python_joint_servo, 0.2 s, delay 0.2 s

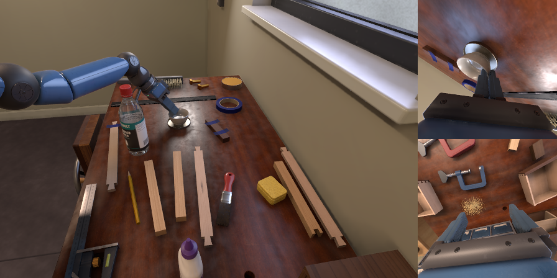R joints 14 52 58 0 -110 -14, 681 -369 1049, 0 0 -100, 0 100 0, 94. L joints 54 44 44 28 -64 -22, 555 713 920, 58 7 -81, -53 79 -31, 6. Torso joints 726. Camera 619 -55 1380, 7 78 -62, 100 -8 1
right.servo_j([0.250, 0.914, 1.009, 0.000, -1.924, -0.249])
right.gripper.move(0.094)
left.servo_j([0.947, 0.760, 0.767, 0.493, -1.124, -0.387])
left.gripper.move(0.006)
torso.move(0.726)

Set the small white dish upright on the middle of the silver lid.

left.servo_j([0.945, 0.764, 0.736, 0.497, -1.098, -0.400])
left.gripper.move(0.032)
